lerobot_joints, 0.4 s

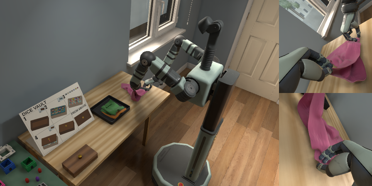R joints 109 9 14 104 -13 25 -45, 501 -87 12, 4 6 -100, 82 57 7, 8, tips 13 29 104, 19 49 105, 5 49 105, -8 33 55. L joints 126 10 -3 114 -40 16 -61, 504 108 126, 17 -18 -97, -64 72 -25, 0, tips 13 -37 102, 19 -45 105, 6 -44 104, -9 -36 47. Torso joints 736. Base. Camera -263 1276 1194, 41 -67 -62, -82 -57 8
{"right_j1.pos": 108.8, "right_j2.pos": 9.1, "right_j3.pos": 13.6, "right_j4.pos": 103.9, "right_j5.pos": -13.1, "right_j6.pos": 24.5, "right_j7.pos": -45.4, "right_grip.pos": 10, "right_thumb_x.pos": 12.9, "right_thumb_y.pos": 29.1, "right_thumb_z.pos": 103.8, "right_index_x.pos": 19.4, "right_index_y.pos": 49.3, "right_index_z.pos": 105.0, "right_middle_x.pos": 5.4, "right_middle_y.pos": 49.5, "right_middle_z.pos": 104.7, "right_ring_x.pos": -8.3, "right_ring_y.pos": 33.4, "right_ring_z.pos": 55.0, "left_j1.pos": 126.2, "left_j2.pos": 9.9, "left_j3.pos": -2.6, "left_j4.pos": 113.5, "left_j5.pos": -39.7, "left_j6.pos": 16.0, "left_j7.pos": -60.6, "left_grip.pos": 0, "left_thumb_x.pos": 13.1, "left_thumb_y.pos": -37.2, "left_thumb_z.pos": 102.4, "left_index_x.pos": 19.1, "left_index_y.pos": -44.8, "left_index_z.pos": 104.5, "left_middle_x.pos": 5.5, "left_middle_y.pos": -44.4, "left_middle_z.pos": 104.3, "left_ring_x.pos": -8.7, "left_ring_y.pos": -36.4, "left_ring_z.pos": 47.2, "t1.pos": 735.7, "forward.pos": 0.0, "left.pos": 0.0, "turn_left.pos": 0.0}

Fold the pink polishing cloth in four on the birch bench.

{"right_j1.pos": 108.4, "right_j2.pos": 8.9, "right_j3.pos": 13.8, "right_j4.pos": 103.4, "right_j5.pos": -13.0, "right_j6.pos": 24.5, "right_j7.pos": -45.3, "right_grip.pos": 0, "right_thumb_x.pos": 13.2, "right_thumb_y.pos": 33.0, "right_thumb_z.pos": 103.2, "right_index_x.pos": 19.5, "right_index_y.pos": 45.9, "right_index_z.pos": 104.1, "right_middle_x.pos": 5.3, "right_middle_y.pos": 46.4, "right_middle_z.pos": 103.9, "right_ring_x.pos": -8.3, "right_ring_y.pos": 33.4, "right_ring_z.pos": 53.4, "left_j1.pos": 126.2, "left_j2.pos": 9.9, "left_j3.pos": -2.6, "left_j4.pos": 113.6, "left_j5.pos": -39.7, "left_j6.pos": 16.0, "left_j7.pos": -60.7, "left_grip.pos": 0, "left_thumb_x.pos": 14.4, "left_thumb_y.pos": -47.4, "left_thumb_z.pos": 98.3, "left_index_x.pos": 18.0, "left_index_y.pos": -39.5, "left_index_z.pos": 102.1, "left_middle_x.pos": 5.1, "left_middle_y.pos": -38.2, "left_middle_z.pos": 101.1, "left_ring_x.pos": -8.7, "left_ring_y.pos": -36.4, "left_ring_z.pos": 47.2, "t1.pos": 735.8, "forward.pos": 0.0, "left.pos": 0.0, "turn_left.pos": 0.0}
